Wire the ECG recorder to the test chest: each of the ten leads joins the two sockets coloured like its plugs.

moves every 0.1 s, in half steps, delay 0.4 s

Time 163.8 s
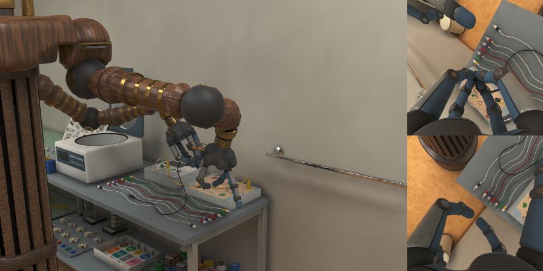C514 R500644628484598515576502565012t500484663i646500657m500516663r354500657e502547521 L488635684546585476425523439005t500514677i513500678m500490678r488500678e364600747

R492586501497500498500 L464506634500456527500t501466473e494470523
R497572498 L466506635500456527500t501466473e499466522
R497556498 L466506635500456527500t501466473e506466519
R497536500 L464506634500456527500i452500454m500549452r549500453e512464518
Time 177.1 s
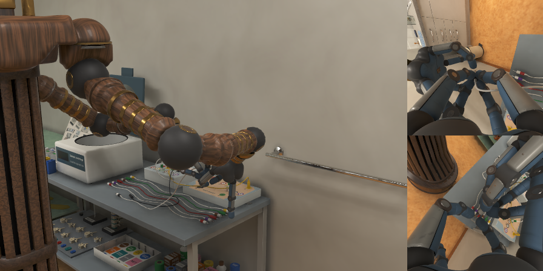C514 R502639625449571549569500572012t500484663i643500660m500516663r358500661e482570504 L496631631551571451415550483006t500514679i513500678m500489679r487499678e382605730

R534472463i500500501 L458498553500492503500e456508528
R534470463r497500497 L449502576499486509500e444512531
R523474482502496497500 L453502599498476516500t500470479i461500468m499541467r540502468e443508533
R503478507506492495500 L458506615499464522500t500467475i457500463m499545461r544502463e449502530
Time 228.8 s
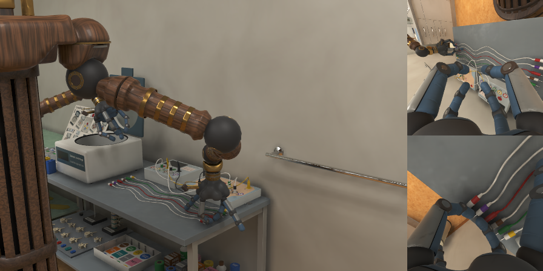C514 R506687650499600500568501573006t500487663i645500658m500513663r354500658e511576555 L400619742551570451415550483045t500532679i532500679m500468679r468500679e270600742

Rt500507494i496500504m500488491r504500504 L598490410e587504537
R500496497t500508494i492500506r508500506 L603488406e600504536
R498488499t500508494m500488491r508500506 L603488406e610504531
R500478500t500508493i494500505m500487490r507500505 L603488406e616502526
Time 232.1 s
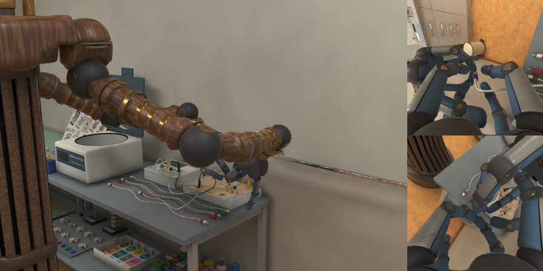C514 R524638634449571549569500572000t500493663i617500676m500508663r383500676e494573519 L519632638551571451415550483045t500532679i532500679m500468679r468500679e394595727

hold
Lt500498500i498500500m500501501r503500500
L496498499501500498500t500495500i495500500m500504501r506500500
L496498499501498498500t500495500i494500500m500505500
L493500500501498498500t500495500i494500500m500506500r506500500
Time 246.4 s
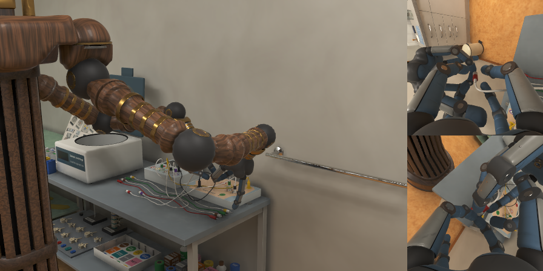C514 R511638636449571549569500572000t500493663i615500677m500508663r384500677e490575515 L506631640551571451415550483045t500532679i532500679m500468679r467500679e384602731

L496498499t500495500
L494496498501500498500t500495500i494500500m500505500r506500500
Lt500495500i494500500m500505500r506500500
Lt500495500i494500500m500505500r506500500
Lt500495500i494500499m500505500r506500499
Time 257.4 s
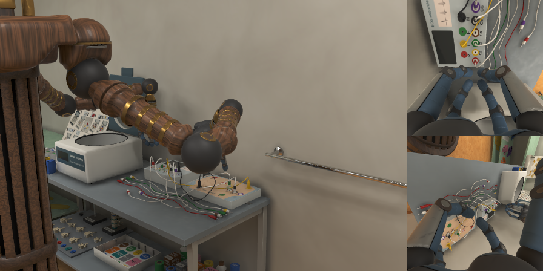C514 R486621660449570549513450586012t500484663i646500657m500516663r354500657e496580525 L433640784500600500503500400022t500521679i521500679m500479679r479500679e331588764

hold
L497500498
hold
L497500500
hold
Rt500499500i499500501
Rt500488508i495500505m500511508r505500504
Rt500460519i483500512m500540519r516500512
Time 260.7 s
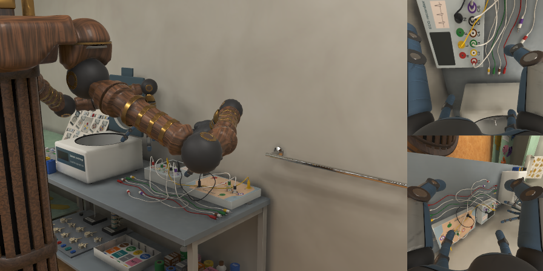C514 R486621660449570549513450586169t500405679i594500679m500594679r407500679e495580525 L432641782500600500497500400167t500593679i644500660m500407679r354500657e329588764

Rt500508500i488500500m500489500r512500500 L473506459498532499500t500492500m500511500e480504498
Rt500509500i488500500m500489500r512500500 L473506459499532502500t500492500m500511500
Rt500509500i488500500m500488500r512500500 L474506460499532502500t500493500m500512500
Rt500509500i488500500m500488500r512500500 L474506460500532500500t500492500m500512500
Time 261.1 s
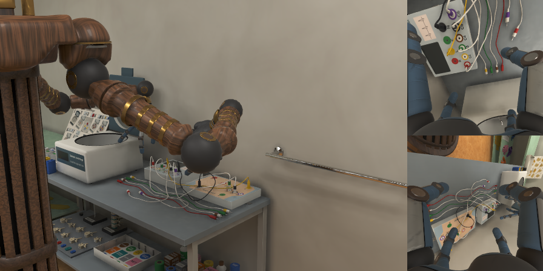C514 R486621660449570549513450586147t500413679i579500679m500580679r421500679e495580525 L427642774500600500474501403145t500585679i644500660m500421679r354500657e322587765

Rt500509500i488500500m500488500r512500500 L474506460500532500500t500492500m500512500
Rt500511500i488500500m500488500r512500500 L473506459499532502500t500490500m500512500
Rt500512500i488500500m500487500r512500500 L473506459499532502500t500489500m500513500e482496502
Rt500512500i487500500m500487500r513500500 L473504459497532500500t500488499m500513496e482494502
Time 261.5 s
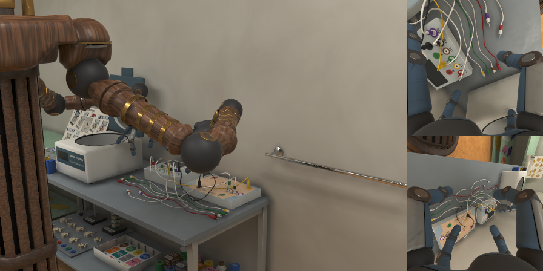C514 R486621660449570549513450586122t500425679i565500679m500566679r435500679e495580525 L421644765500600500451500413121t500576679i644500660m500435679r354500657e317588765

Rt500512500i487500500m500487500r513500500 L473504462497532500500t500487500m500513491
Rt500513500i487500500m500487500r513500500 L474506460500532500500t500488500m500511489
Rt500513500i488500500m500487500r512500500 L473506459500532500500t500488498m500512488
Rt500513500i494500500m500494500r506500500 L474506460500532500500t500487491m500511492
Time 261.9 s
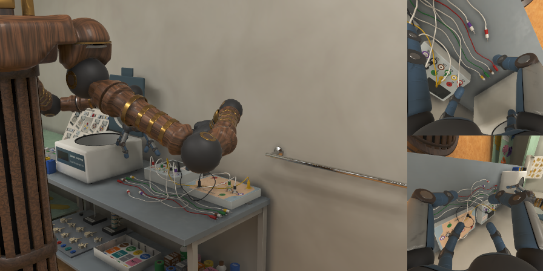C514 R486621660449570549513450586093t500439679i550500679m500551679r450500679e496580525 L416646756500600500431500428093t500563679i644500660m500450679r354500657e312587765

Rt500513499i496500499m500495499r504500499 L474508460499530502500t500488489m500511496
Rt500502499i495500498m500495498r505500498 L477520467499526502500t500490488m500510499
Rt500508496i484500493m500483493r516500493 L481534472498522499500t500488492m500512499e488504496
Rt500503500i500500501m500499500r500500501 L485552480498516499500m500506499
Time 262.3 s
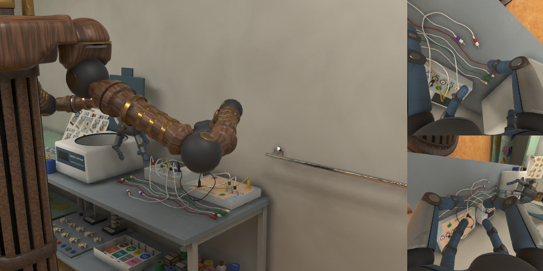C514 R486621660449570549513450586061t500455679i535500679m500536680r465500679e496580525 L411647747500600500415501447061t500546678i644500660m500466665r354500657e307587764

Rt500502501i504500502m500504502r496500502 L491568489500510500500t500494498m500506499
Rt500500502 L495580494t500496499m500504500
Rt500504498i494500497m500494497r506500497 L497584498t500496500
Rt500500501i501500500m500501500r499500500 L497574498t500495500
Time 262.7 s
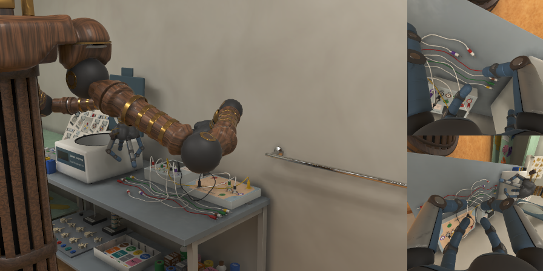C514 R486621660449570549513450586040t500465677i525500675m500525676r475500675e496580525 L406653740501600500406500465032t500530664i644500660m500479663r354500657e304589763

Rt500503499i496500498m500496498r504500498 L498560499t500495500e504518488
Rt500510496i487500494m500487494r513500494 L498540499t500495500
Rt500500501i504500502m500504502r496500502 L498520499t500495500
L497506500t500499500m500501500
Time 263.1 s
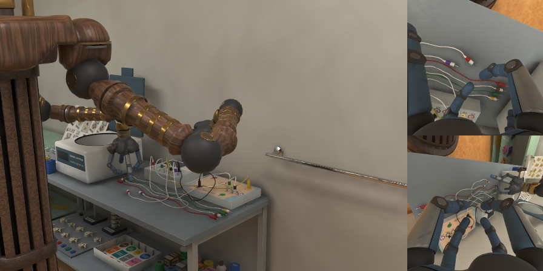C514 R486621660449571549513450586040t500468677i528500677m500528677r472500677e496580525 L406671739500600500406500467021t500524663i644500660m500484663r354500657e303596758

Rr490500504 L497500500t500496496i500500499m500508494r502500503
Lt500499500i502500498m500501500r499500500
Lt500495498i501500499m500506496r503500503
Lt500493496i499500501m500510493r508500506
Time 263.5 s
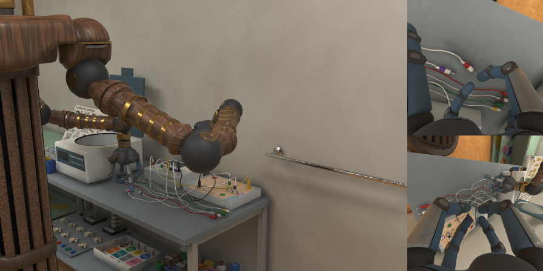C514 R486621660449571549513450586034t500471677i525500676m500525676r475500676e496580525 L406678739500600500406500467015t500518663i644500660m500484663r354500657e303598757

L500502497t500500501i505500496m500496502r499500499
L502504497t500503503i505500496
L502514497r495500496
L500526500500502500500
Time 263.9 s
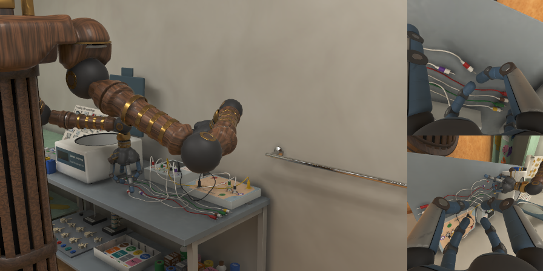C514 R486621660449571549513450586045t500468679i532500679m500532679r468500679e496580525 L406678739500600500406500467005t500514661i641500662m500490660r356500659e303598757

L498532499
L498532499
L498524499
L497514500
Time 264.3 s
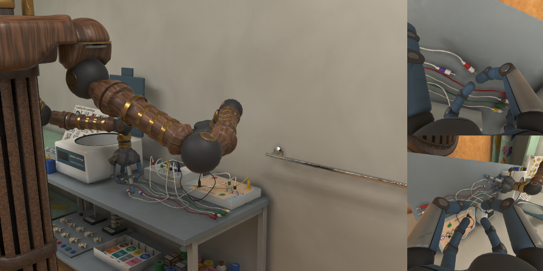C514 R486621660449571549513450586045t500468679i532500679m500532679r468500679e496580525 L407681738500600500405500467011t500515662i645500658m500485662r354500657e304599757

hold
hold
Lt500499500m500501500
Lt500495500m500504500
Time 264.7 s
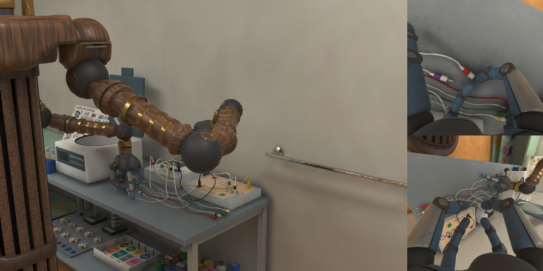C514 R486621660449571549513450586045t500468679i532500679m500532679r468500679e496580525 L407687739500600500405500468012t500516663i646500658m500484662r354500658e305601755

hold
Lt500495500m500505500
Lt500495500m500505500
Lt500495500m500505500
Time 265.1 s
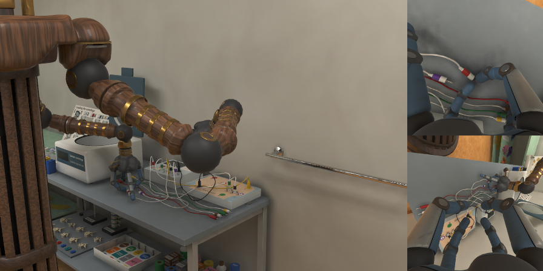C514 R486621660449571549513450586045t500468679i532500679m500532679r468500679e496580525 L407687739500600500405500468009t500514663i646500658m500485663r354500657e305601755

Lt500500499m500501500
Lt500496496i497500503m500508494r504500503
Lt500498498i493500506m500504497r507500506
Lt500497498m500505497r508500506
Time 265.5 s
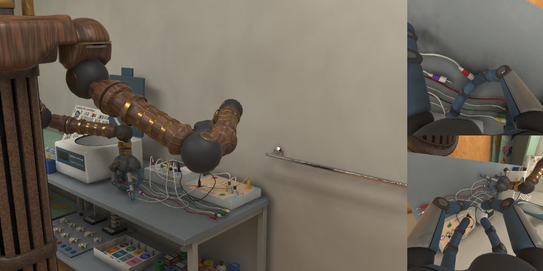C514 R486621660449571549513450586045t500468679i532500679m500532679r468500679e496580525 L407687739500600500405500468000t500508663i646500658m500491663r354500657e305601755

L498500499t500490492m500515488r508500506
R492496504 Lt500484486i495500504m500524478r508500506
R488494511 L498500499t500481484i492500506m500527474r508499506
R470486528 L498492499i492500506r508499506
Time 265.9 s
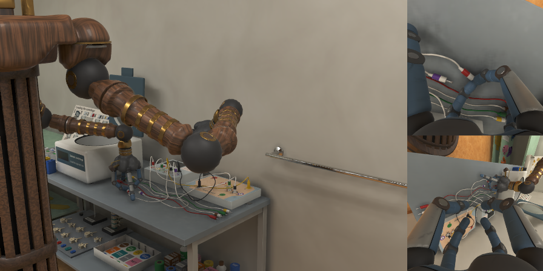C514 R486621660449571549513450586045t500468679i532500679m500532679r468500679e496580525 L407687739500600500405500468000t500508663i640500663m500491663r358500661e305601755

R448476549 L497480500t500482483i493500505m500528473r508499506
R428466571e541488563 L498462499r508500505
R416460585e550482579 L501444498497498498500m500528472r508500505
R419462580e545486583 L515430486489492492500r508500505
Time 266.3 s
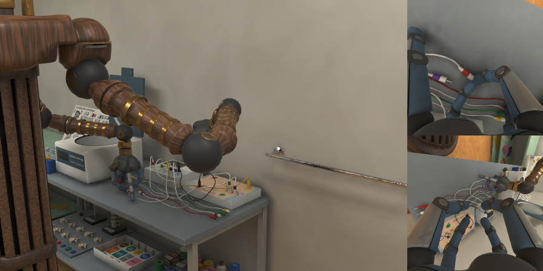C514 R483619663449570549513450586045t500468679i532500679m500532679r468500679e497580527 L407687738500600501405500468000t500507663i633500668m500491663r365500666e305601755

R431468567e536492574 L529420469479486488500r509500505e498500499
R453476543 L547414447469480481500e499518487
R476488520 L562416433460474474500e499540470
R489494505 L571418427454470472500i499500500r503500501e498556457
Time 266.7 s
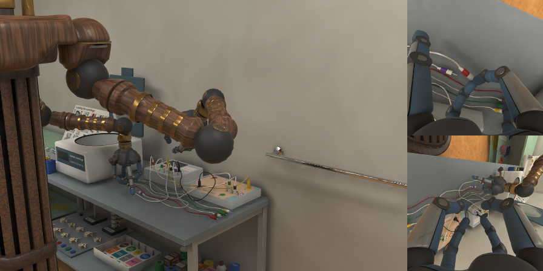C514 R467612680449571548513451586045t500468679i532500679m500532679r468500679e506577543 L408675737503600497406502465000t500507663i629500671m500491664r375500673e304599757

R496498499 L574420423452468471500e502564448
R492508504 L572426426453470469500i498500501r503500501e503568441
R485520514 L566432431456472472500i495500503e503568436
R473534525 L550446447467476477500e505556445
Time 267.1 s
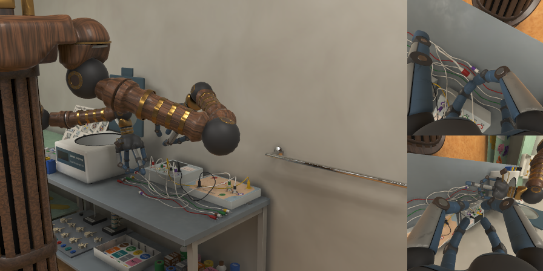C514 R460609686449571549513450586045t500468679i532500679m500532679r468500679e509576550 L422657723522593472415505448000t500507663i628500671m500491664r382500676e303606751

R461548534 L534464463477484484500e504538459
R455558539 L518482481487492491500
R453560543 L505494493
R456554538 L500498497
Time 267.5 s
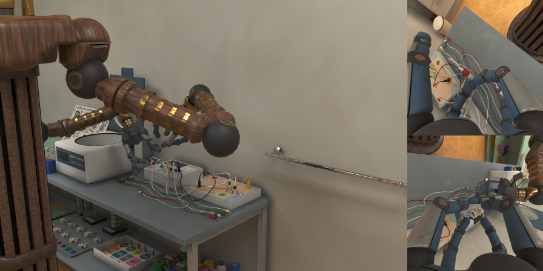C514 R457613690449570549513450586045t500468679i532500679m500532679r468500679e509578553 L437642708546576454428501430000t500507663i624500674m500491664r384500677e304619739

R464546531 L498498499500500497500
R473530520
R486516510
R493504503
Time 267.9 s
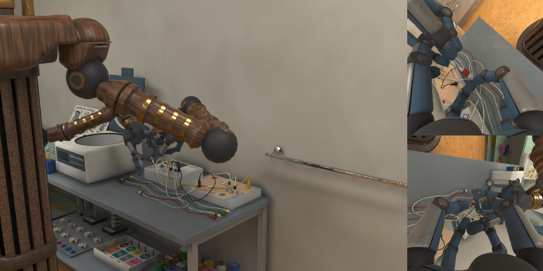C514 R448626699448570549513450586045t500468679i532500679m500532679r468500679e508586563 L440639706551571451431500428000t500507663i623500674m500491664r384500677e305621737

Re504494505
R498498499
hold
hold
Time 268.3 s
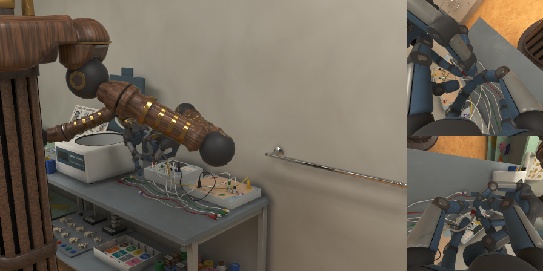C514 R444631702449570549513450586045t500468679i532500679m500532679r468500679e507589567 L440639706551570451431500428000t500507663i623500674m500491664r384500677e304622736

hold
Rt500502500i499500500m500499500
R498500499t500506500i495500500m500495500r505500500
R498502499
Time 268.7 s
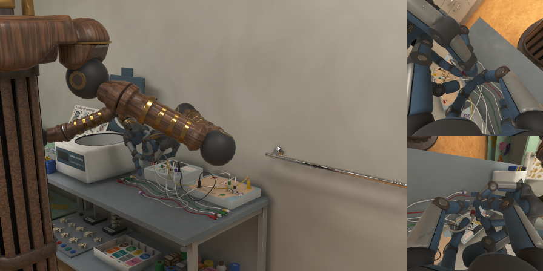C514 R444631702449570549513450586045t500468679i532500679m500532679r468500679e508588567 L440639706551570451431500428000t500507663i623500674m500491664r384500677e304622736

R500504497501502498500t500506500i494500500m500494500r505500500
R500504497t500506500i494500500m500494500r505500500
R500502497501502498500t500506500i494500500m500494500r505500500
Rt500506500i494500500m500494500r505500500
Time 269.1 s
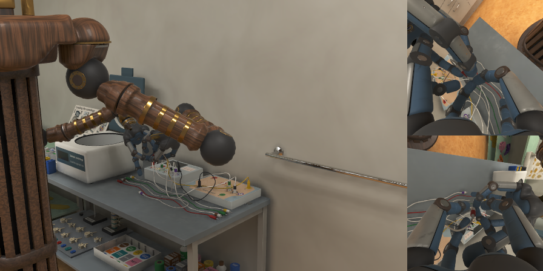C514 R444631702449570549513450586037t500472679i529500679m500529679r471500679e508589567 L440639706551570451431500428000t500507663i623500674m500491664r384500677e304622736

Rt500506500i494500500m500494500r505500500
Rt500506500i494500500m500494500r505500500
Rt500506499i493500499m500494499r505500499
Rt500506499i493500499m500493499r506500499
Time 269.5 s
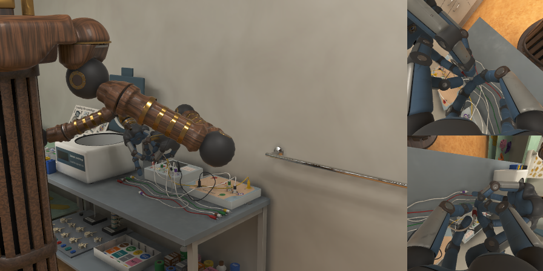C514 R445632702450571550514449585023t500480679i522500679m500522679r477500679e507589566 L440639706551570451431500428000t500507663i623500674m500491664r384500677e304622736

Rt500501499i494500499m500494499r505500500
Ri494500500m500499500r504500501
R497500500t500508496i490500494m500489494r509500495
Rt500524486i470500478m500469478r529500479
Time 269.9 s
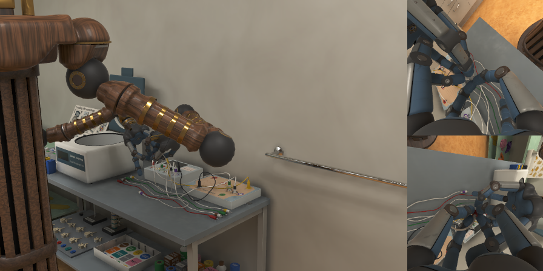C514 R445632702450571550514449585010t500486679i515500679m500516679r483500679e507589566 L440639706551570451431500428000t500507663i623500674m500491664r384500677e304622736

Rt500535475i455500459m500454460r544500461
Rt500537470i451500453m500450453r548500455
Rr547500456
Ri453499454
hold
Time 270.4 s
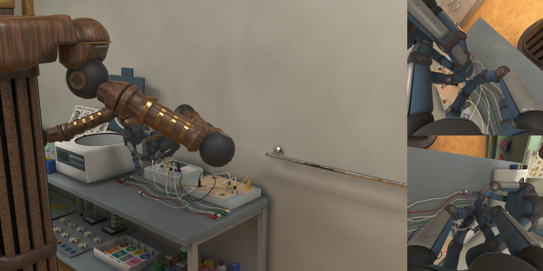C514 R445632702450571550514449585006t500488679i511501678m500513679r486500678e507589566 L440639706551570451431500428000t500507663i623500674m500491664r384500677e304622736

hold
L497500498500500500500t500491492m500516487
Lt500501500m500501500
Lm500499500
Lt500502500m500498500
Lt500503500i501500499m500498500r498500499
Lt500504500m500497500
Lt500506500i511500493m500494499r486500492
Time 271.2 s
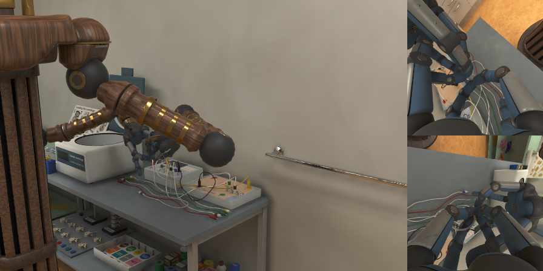C514 R445632702450571550514449585005t500489678i511501678m501513678r486500678e507589566 L440639706551570451431500427000t500508663i623500674m500491664r384500677e304622736

Li516500490m500496499r483500491
Li516500489r483500490
Li512500491r486500490
Li505500496r488500491
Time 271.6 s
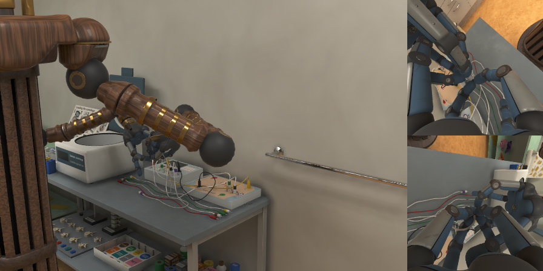C514 R445632702450571550514449585005t500489678i511501678m501513678r486500678e507589566 L439639706551570451431500428005t500512663i624500674m500488664r383500676e304622736

Li504500496r491500493
Li506500495r495500496
L497498500i508500493
L493504503i510500491
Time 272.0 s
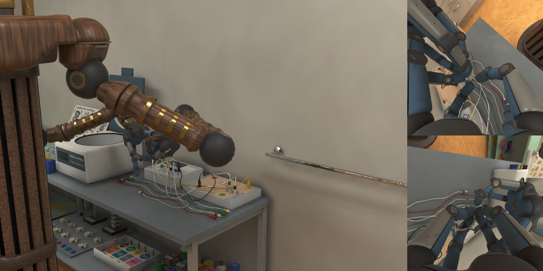C514 R445632702450571550514449585005t500489678i511501678m501513678r486500678e507589566 L439639706551571451431500428011t500515663i638500664m500484663r362500664e304622736

L488510506
R502500494 L482506515i509500491r499500499
R512498486 L475494522
R528498478501498498500 L468482529i504500496
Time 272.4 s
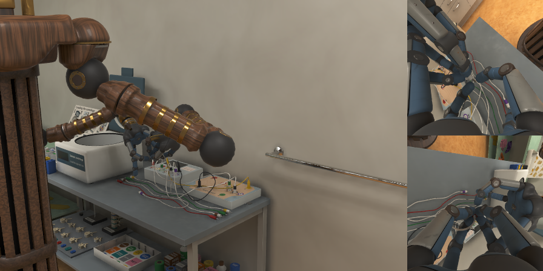C514 R445632702450571550514449585005t500489678i511501678m501513678r486500678e507589566 L439640706551571451431500428012t500515663i639500664m500484663r355500659e304622736

R546500473501492496500 L460474536i503500497r498500498
R564504486501480488500 L459474537500500503500i503500498
R576508507499466480500 L466482535505502506500
R583512532498456474500e540444582 L474496530515504513500r497500497
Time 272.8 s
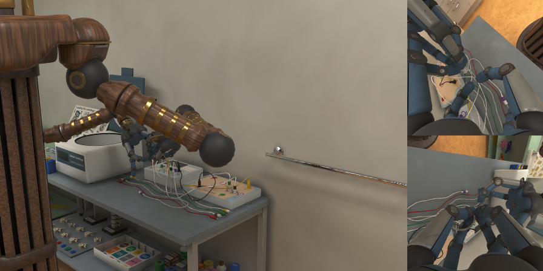C514 R447632700450571550513449585005t500489678i511501678m501513678r486500678e507589563 L435640710552570451431500428012t500515663i643500660m500484663r356500659e299621735

R586514551499448470500e538438610 L483510532526506523500e522442567
R586514558499444467500e530440624 L485522531533508533500e546424584
R583512559500444466500e520442624 L486528534543510540500
R582512558501444464500e510444622 L486538534547510541500
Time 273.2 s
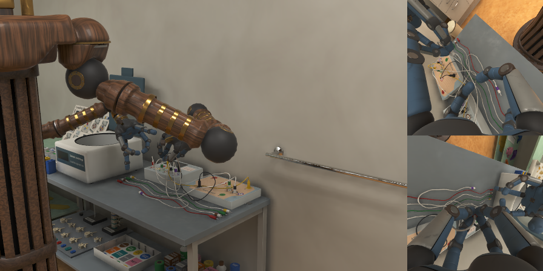C514 R462634699450576541492448585005t500489678i511501678m501513678r486500678e512580569 L427635718549574453431500428012t500515663i645500658m500484663r356500660e295616740

R583510556501444464500e500446618 L487548532546510539500
R583512556501444464500e492452616 L489562526537508534500
R585514557501444464500e484456613 L492576519527506524500
R583516556499444463500e477462606 L495586511517504514500
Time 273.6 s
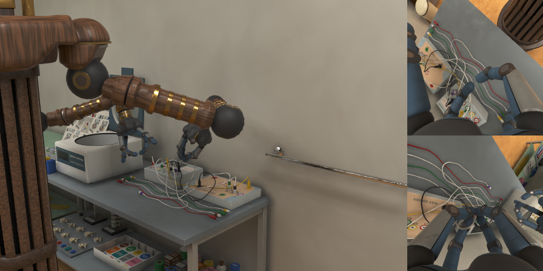C514 R481638711456587521446456572005t500489678i511501678m501513678r486500678e516568595 L423642727525593474426501433012t500515663i646500657m500484663r356500660e307599757

R581516555500444461500e473468598 L497586505508502506500
R575520553501448464500e469476586 L496580499
R567528544502454470500 L497572498
R550542530502466477500 L500556497
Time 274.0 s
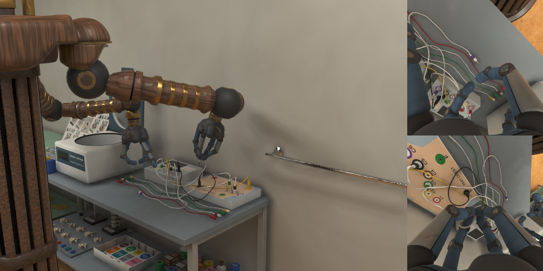C514 R501641723473596505412473540005t500489678i511501678m501513678r486500678e513558619 L421657733502600497422500437012t500515663i646500657m500484663r356500660e319594761

R531556515502480484500 L501534496
R515562506502490490500 L500516497
R506558499e485528518
R500544497
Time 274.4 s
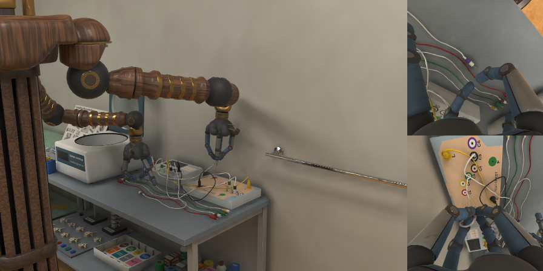C514 R517647735494600499400494504005t500489678i511501678m501513678r486500678e507556634 L420675734500600499422499438012t500515663i646500657m500484663r356500660e319600757

R498522496
R498508496
hold
hold
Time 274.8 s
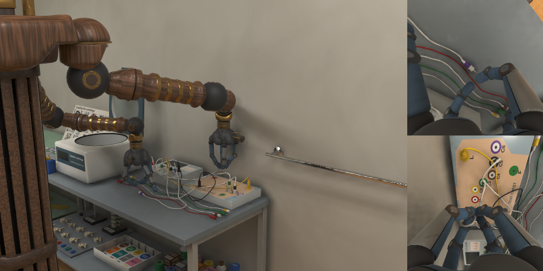C514 R520659736499600499400499497005t500489678i511501678m501513678r486500678e505561636 L420678733500600499422500438012t500515663i646500657m500484663r356500660e318601757

hold
hold
hold
R501498496 L501498496
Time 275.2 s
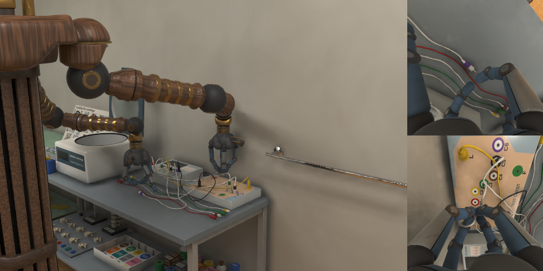C514 R520661736500600500400500498005t500489678i511501678m501513678r486500678e505562636 L420678734501600499422500438012t500515663i646500657m500484663r356500660e318601757

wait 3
R498498496 L498502496
R498500496 L498506496
R501504496 L498516496
R500510497 L500524497
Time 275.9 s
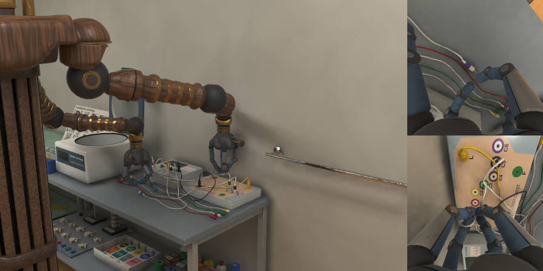C514 R520661736500600500400500498005t500489678i511501678m501513678r486500678e505562636 L421678733501600499422500438012t500515663i646500657m500484663r356500660e319601757

R498514496 L500530497
R497518498 L500532497e508506496
R500518497 L498524499
R500518497 L498512499
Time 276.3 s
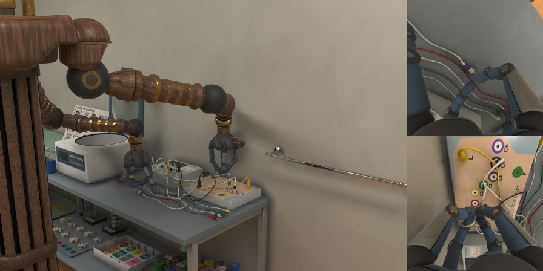C514 R521663736500600500400500498005t500489678i511501678m501513678r486500678e505563636 L421682733500600499422500438012t500515663i646500657m500484663r356500660e319603756

R500514497 L500504497
R498510499
R498506499
hold
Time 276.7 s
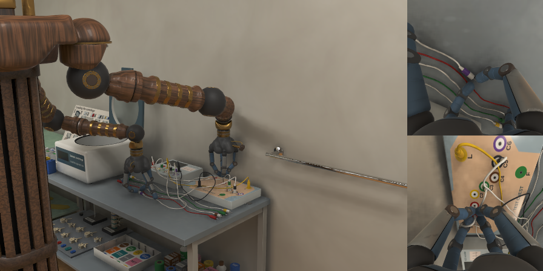C514 R521667735499600500400499498005t500489678i511501678m501513678r486500678e503566636 L421687733500600499422500438012t500515663i646500657m500484663r356500660e319604755

hold
R498504496t500534473i454499457m499452456r545500459 Lt500497500m500503500r498500498
R498506496t500533475i456499460m499454459r543500462 Lt500495500m500505500
R498510496t500531476i458499462m499456462r542500464 Lt500495500m500505500
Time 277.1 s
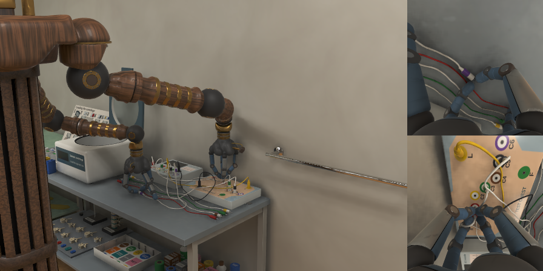C514 R521669736500600500400500498005t500489678i511501678m501513678r486500678e503566637 L421688733501600499422500438012t500515663i646500657m500484663r356500660e319604755

R498514499t500531477i459499464m499457463r541500465 Lt500495500m500505500
R498518499t500530478i460499465m499458465r540500467 Lt500495500m500505500
R498526496t500529479i460499466r539500468 Lt500495499m500506500
R498528496i461499467m499459466 Lt500494500m500507501
R497528498m499459467r538500469 L500500500t500497496i499500501m500506495
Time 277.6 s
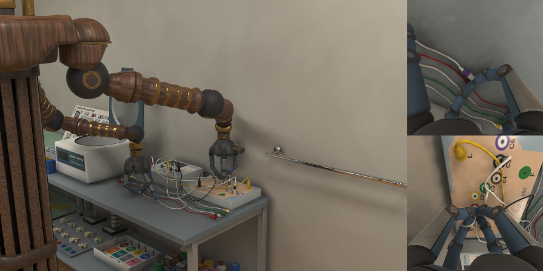C514 R521670736500600500400500498005t500489678i511501678m501513678r486500678e502567637 L421688733501600499422500438002t500510663i646500657m500489663r357500661e319604755

R497530498 Lt500490489i494500505m500516484r500501500
Lt500483482i493500506m500525473r504500503
Lt500481481i492500506m500527472r507500506
R497530498t500528480i462499468m499460468r537500470 Li492500506m500528472r508500506
